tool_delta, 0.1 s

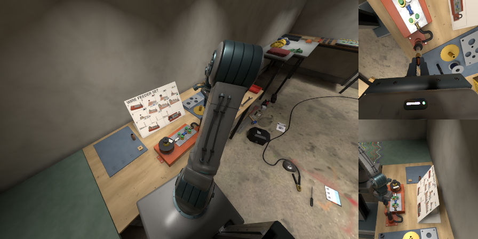R 171 499 585, 0 100 0, -33 0 95, 8. Base. Camera 763, 0 73 68, 100 0 0

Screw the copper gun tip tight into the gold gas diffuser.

R500500498500500504497 B500500500
